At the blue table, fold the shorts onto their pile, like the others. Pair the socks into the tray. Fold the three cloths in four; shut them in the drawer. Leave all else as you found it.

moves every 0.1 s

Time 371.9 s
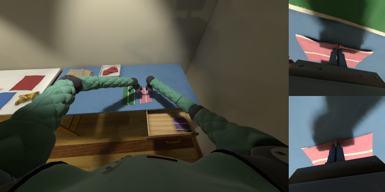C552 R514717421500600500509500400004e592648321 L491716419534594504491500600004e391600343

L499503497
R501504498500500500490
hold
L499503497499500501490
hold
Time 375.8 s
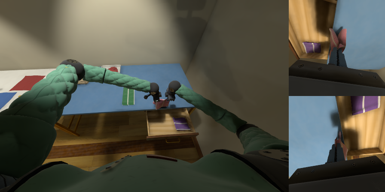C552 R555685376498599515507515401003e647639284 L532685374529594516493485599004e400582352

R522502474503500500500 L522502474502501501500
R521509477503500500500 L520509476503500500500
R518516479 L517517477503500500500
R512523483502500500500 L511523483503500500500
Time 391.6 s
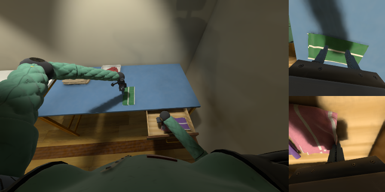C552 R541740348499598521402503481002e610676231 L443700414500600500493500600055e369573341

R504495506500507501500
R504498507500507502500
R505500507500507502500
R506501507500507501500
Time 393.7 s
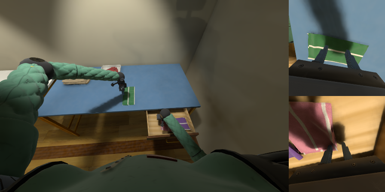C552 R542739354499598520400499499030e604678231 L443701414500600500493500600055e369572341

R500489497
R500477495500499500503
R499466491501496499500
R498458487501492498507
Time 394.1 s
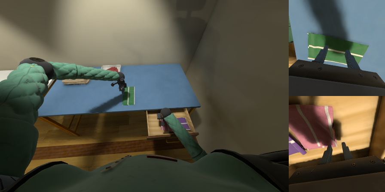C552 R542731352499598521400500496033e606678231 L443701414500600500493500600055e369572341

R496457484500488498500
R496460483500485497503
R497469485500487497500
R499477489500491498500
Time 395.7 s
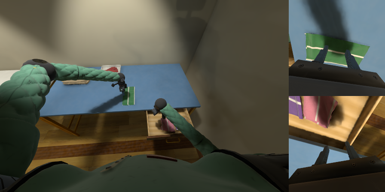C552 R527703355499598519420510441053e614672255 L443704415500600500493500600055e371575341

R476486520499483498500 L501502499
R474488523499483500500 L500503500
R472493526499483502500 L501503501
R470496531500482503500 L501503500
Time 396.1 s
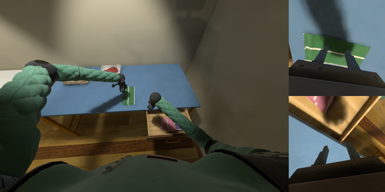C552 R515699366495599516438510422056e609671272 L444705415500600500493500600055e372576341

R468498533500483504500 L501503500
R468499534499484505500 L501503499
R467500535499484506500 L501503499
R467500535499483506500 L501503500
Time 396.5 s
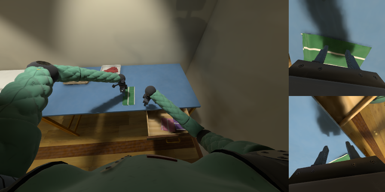C552 R502699380485598513459505409056e600668287 L444707415500600500493500600055e372577341

R467500535500483506500 L501503500
R468500534500484506500 L501502500
R468500533499484506500 L501502500
R468500534499484506500e465488536 L501502500
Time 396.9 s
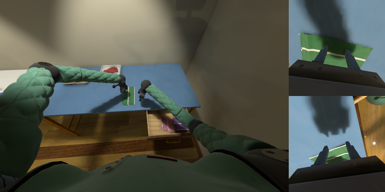C552 R489700394476597507479502402056e589663302 L444709416500600500493500600055e373579341

R468501534500484506500 L501503500e510508504
R469504533500485505500 L501503500e511507504
R470512533500489504500 L501502500
R474521528500493503500 L501502499
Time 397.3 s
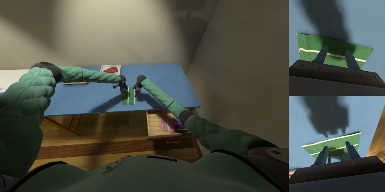C552 R475702409467595499503500400056e575657315 L444711416500600500493500600055e375579341

R481523520 L501501499
R488517513 L501500499
R495510505
R500502501
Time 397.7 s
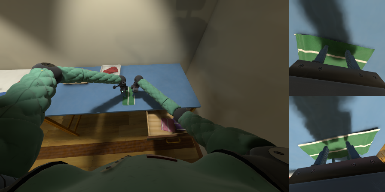C552 R467711417466594497507500400056e566654319 L445712416500600500493500600055e376580341

hold
R501498499
hold
hold
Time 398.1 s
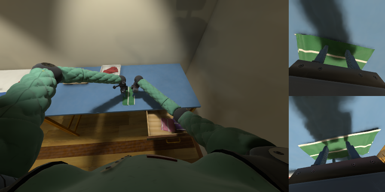C552 R467711417466594498507500400056e566654319 L445712416500600500493500600055e375580341

R501504499 L501504500
R501509499 L502509499
R501512499 L502512499
R501510500 L502511499
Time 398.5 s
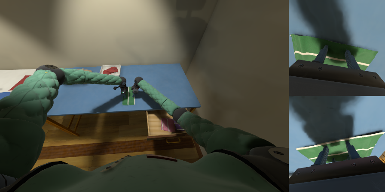C552 R467716417466594498507500400056e565655319 L445717416500600500493500600055e377583341

R502506499 L501506499
hold
hold
hold
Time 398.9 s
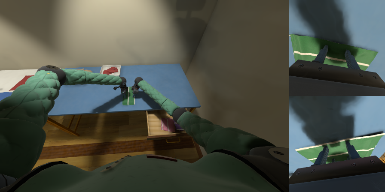C552 R467716418465594498507500400056e564655320 L445717417500600500493500600055e378584342

R501502499500500499495 L501504498500500500496
hold
R501502499500500500500
L501504498500500500497
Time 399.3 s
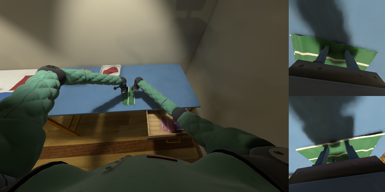C552 R467716418466594498507500400051e564655320 L445717417500600500493500600049e378584342

hold
hold
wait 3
L501504498500501499503
hold
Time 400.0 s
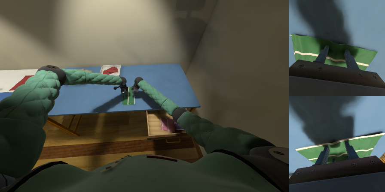C552 R467716418466594498507500400051e564655320 L445717417500600500494500600051e378584342

hold
L501504498500500500497
hold
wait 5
L500504497500500500503
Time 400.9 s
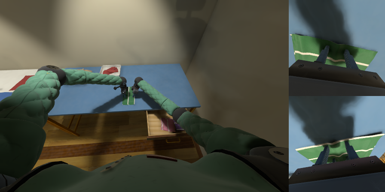C552 R467716418466594498507500400051e564655320 L445717417500600500494500600049e378584342

hold
hold
L501504497500500500497
hold
hold
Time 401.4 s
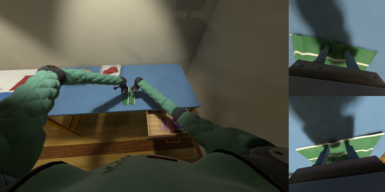C552 R467716418466594498507500400051e564655320 L445717417499600500493500600050e378584342

hold
hold
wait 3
L500504498500500499503
hold
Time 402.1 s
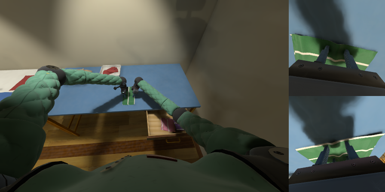C552 R467716418466594498507500400051e564655320 L445717417500600500493500600049e378584342

hold
hold
L501504497500500500497
hold
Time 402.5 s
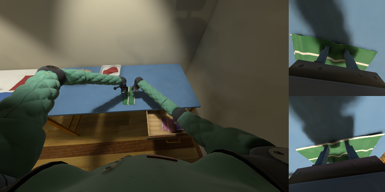C552 R467716418466594498507500400051e564655320 L445717417500600500493500600049e377584342

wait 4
L500504498500500500503
hold
hold
hold
L500504497500500500497
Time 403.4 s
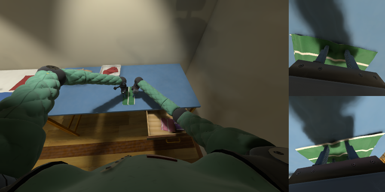C552 R467716418466594498507500400051e564655320 L445717417500600500493500600051e378584342

hold
hold
hold
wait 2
R501502499500500500494 L501504497500500500497
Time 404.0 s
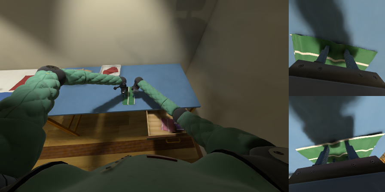C552 R467716418466594498507500400051e564655320 L445717417500600500493500600049e377584342

L501504497500500500497
L500504498500501500497
hold
R501502499500500500494 L501504498500500500497
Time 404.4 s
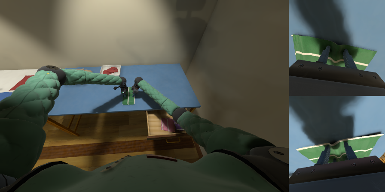C552 R467716418466594498507500400045e564655320 L445717417500600500494500600043e378584342

hold
L500504497500500500497
hold
R501502499500500500495 L500504497500500500496
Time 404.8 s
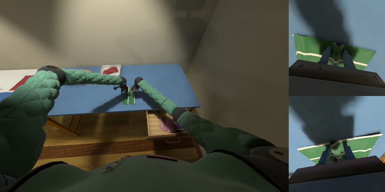C552 R467716418466594498507500400039e564655320 L445717417500600500493500600038e378584342

hold
R501502498500500500497
hold
R501502499500500500497 L501504498500500500495
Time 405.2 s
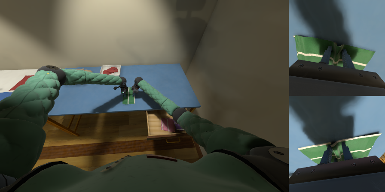C552 R467716418466594498507500400031e564655320 L445717417500600500493500600034e377584342

hold
L500504497500500500497
hold
hold
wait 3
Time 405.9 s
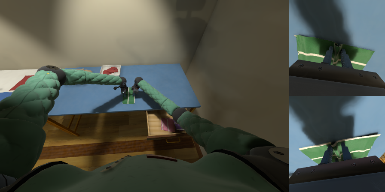C552 R467716418466594498507500400028e564655320 L445717417500600500493499600026e377584342

L501504498500501500503
hold
L500504497
L500504497500500500497
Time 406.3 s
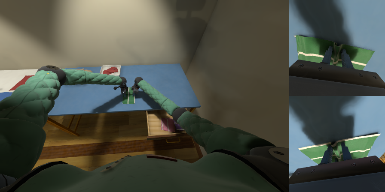C552 R467716418466594498507500400028e564655320 L445717417500600501494499600029e378584342

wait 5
L500504497500500500503
hold
hold
hold
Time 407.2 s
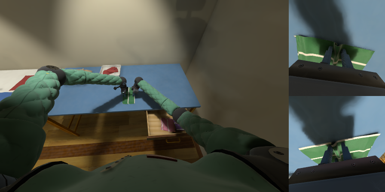C552 R467716418466594498507500400028e564655320 L445717417500600501494499600029e377584342

L500504497499500500497
hold
hold
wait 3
L500504497500500500503
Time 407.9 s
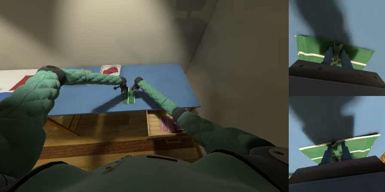C552 R467716418466594498507500400028e564655320 L445717417500600500493500600026e378584342

hold
hold
hold
L501504498500500500497
Le508507502
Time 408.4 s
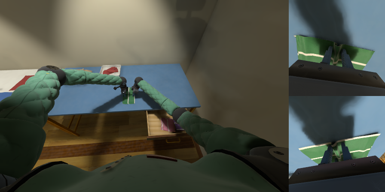C552 R467716418466594498507500400028e564655320 L445717417500600500493500600029e378584342

hold
hold
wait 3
L500504497500500499503
hold
